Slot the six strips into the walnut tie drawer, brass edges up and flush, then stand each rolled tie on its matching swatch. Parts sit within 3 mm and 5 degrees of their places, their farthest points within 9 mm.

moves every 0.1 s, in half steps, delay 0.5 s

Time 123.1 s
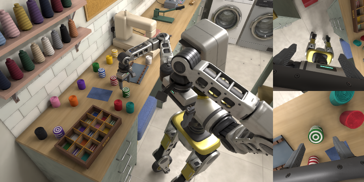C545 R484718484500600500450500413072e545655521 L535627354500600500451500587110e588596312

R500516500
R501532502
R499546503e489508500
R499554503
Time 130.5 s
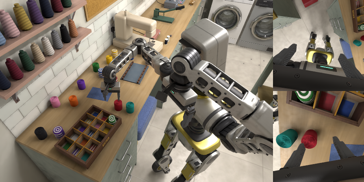C545 R464719458500600500400500498073e511658513 L535627354500600500451500587110e588595312

R491496603
R493498602e528504507
R493498600
R493498589
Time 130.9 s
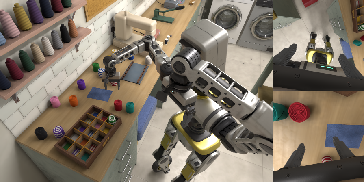C545 R462718484500600500400500498073e524657519 L535627354500600500451500587110e588596312

R496502573
R498510547
R498518524
R499514509
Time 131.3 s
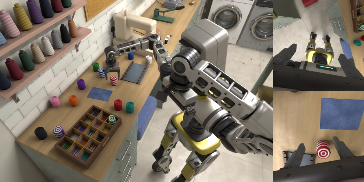C545 R461718504500600500400500498073e531657520 L535627354500600500451500587110e588595312

hold
hold
hold
R500516500
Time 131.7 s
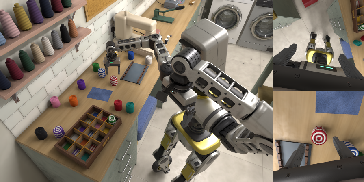C545 R461720515500600500400500498073e532656520 L535627354500600500451500587110e588595312

R500532500499500498500
R500546500
R500554500
R500548500e491508499
R498534501
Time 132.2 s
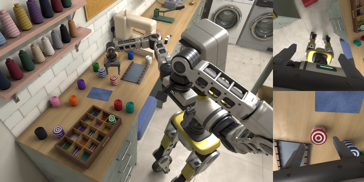C545 R461722516500600500400500498073e532656520 L535627354500600500451500587110e588595312

R498516501
hold
hold
R500500500500498500464
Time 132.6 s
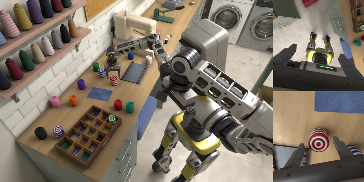C545 R461732516501600500400501498073e529657520 L534627354500600500451500587110e588595312

R500500500500496500500
hold
hold
hold
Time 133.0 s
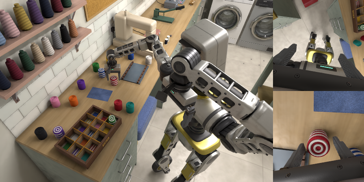C545 R460734516500600500400500498070e529657520 L535627354500600500451500587110e588595312

hold
R500484500
R501466496
R498456475
R495456451
R490468423
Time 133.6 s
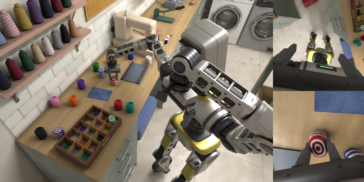C545 R460734516500600500400500496037e529657520 L535627354500600500451500587110e588595312

R488480400
R487486390e463508492
R487488390e455510486
R486488393e447508482
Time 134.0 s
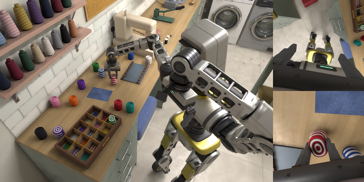C545 R460727512500600500400500496037e530656520 L535627354500600500451500587110e588595312

R488488392500500500500
R487486390
R488486392
R488486392498502501500
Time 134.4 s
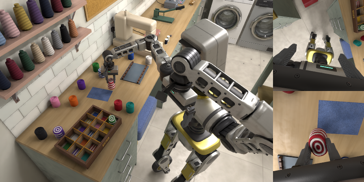C545 R457722490500600500400500496037e521658518 L534627354500600500451500587110e588595312

R488488392
R487488390
R488486392
R486486393e431496431
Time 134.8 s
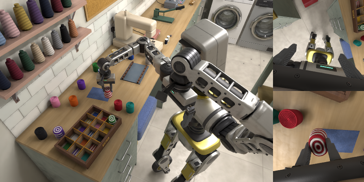C545 R455720467500600500400500496037e507659511 L535627354500600500451500587110e588596312

R488486392
R488486392
R488488392
R488488392501502502500
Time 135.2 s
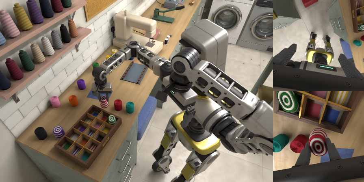C545 R451716440500600500400500497037e492661499 L534627354500600500451500587110e588596312

R488486392
R488486392
R488486394
R488488405
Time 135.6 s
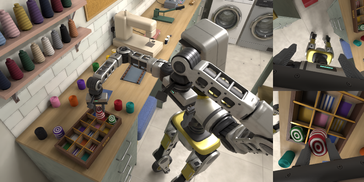C545 R448714416501600500400501497037e479660481 L534627354500600500451500587110e588595312

R489492421
R494506447
R496518472
hold
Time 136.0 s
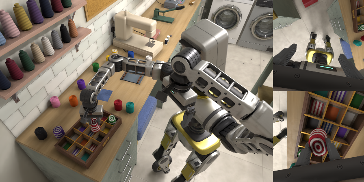C545 R446711392500600501400500498037e471659459 L534627354500600500451500587110e588595312

R499504498
hold
hold
hold
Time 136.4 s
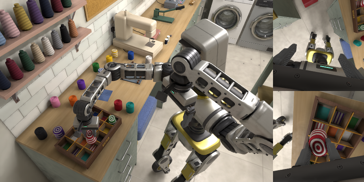C545 R444711380500600500400500498037e470660447 L535627354500600500451500587110e588595312

R499514503
R499528503
R500540500
R500544500
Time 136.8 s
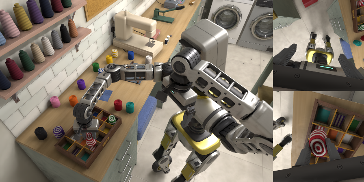C545 R444712379500600500400500498037e470660446 L535627354500600500451500587110e588595312

R500548500
R500548500
R500540500
R500528500
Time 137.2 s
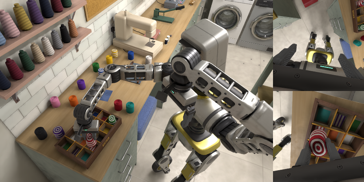C545 R444718380500600500400500498037e470662447 L534627354500600500451500587110e588595312

R500514500
hold
hold
hold
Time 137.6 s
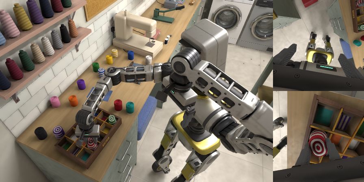C545 R444727380500600500400500498037e471667446 L534627354500600500451500587110e588596312

hold
R500498500
hold
hold
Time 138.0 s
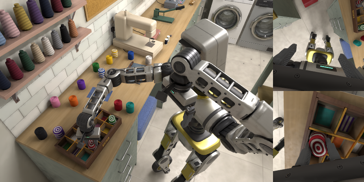C545 R444729380500600500400500498037e471668446 L534627354500600500451500587110e588595312

hold
R500500500499500498512
hold
R500500500500500500500
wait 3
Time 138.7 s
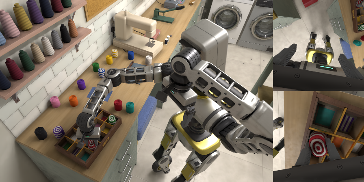C545 R444729380500600500400500498049e471667446 L535627354500600500451500587110e588595312

R500484500500500500524
R501468504
R506458517500498500500e498472524
R513458536500496500500e500474542 Le500500500
R523470564500494500500
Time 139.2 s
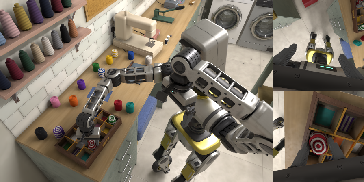C545 R444729380500600500400500498049e471667446 L535627354500600500451500587110e588595312

R532488586500492500500
R536500596502492499500
R536498596502490499500
R538498597499490498500
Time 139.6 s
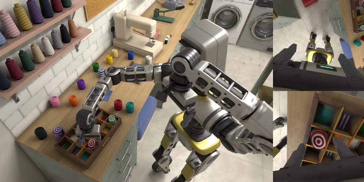C545 R445722382500600500400500497073e471663451 L534627354500600500451500587110e588596312

R538498597499490498500
R536498596502490499500
R536496596502490499500
R538496595499490498500
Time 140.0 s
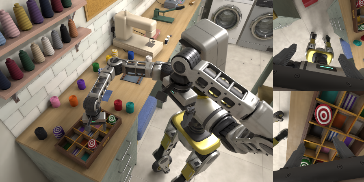C545 R453719403499600500401499490073e475662472 L534627354500600500451500587110e588596312

R538498595499492498500
R536498596502492499500
R534496592502490499500
R530498580502492499500
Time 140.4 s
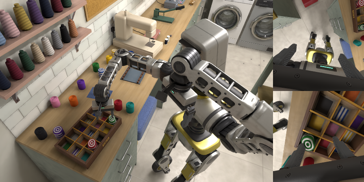C545 R460719422500600500401500483073e486661492 L534627354500600500451500587110e588596312

R526502567502494499500
R517510543499496498500
R509518520499498498500
R503514508
